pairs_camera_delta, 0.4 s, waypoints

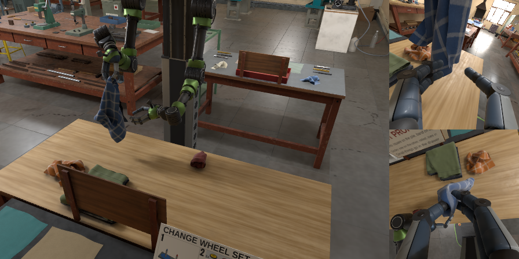R -416 -241 1475, -11 99 6, -88 -12 46, 0, tips 0 -7 145, 12 3 147, -12 3 147. L -322 -71 1607, -97 19 17, 0 -66 75, 39, tips 0 28 144, 12 -28 146, -12 -28 146. Base. Camera 1832, 3 -85 -53

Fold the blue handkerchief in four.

R: position x=+4 y=+4 z=-5 rotation rx=+0.3 ry=-7.5 rz=-4.7 thumb thumb_x=+0 thumb_y=+28 thumb_z=-17 index index_x=+0 index_y=-23 index_z=-13 middle middle_x=+0 middle_y=-25 middle_z=-14 | L: position x=-5 y=+0 z=+5 rotation rx=+6.5 ry=-0.4 rz=-0.8 grip=+5 thumb thumb_x=+0 thumb_y=+3 thumb_z=+1 index index_x=+0 index_y=-2 index_z=+1 middle middle_x=+0 middle_y=-3 middle_z=+0
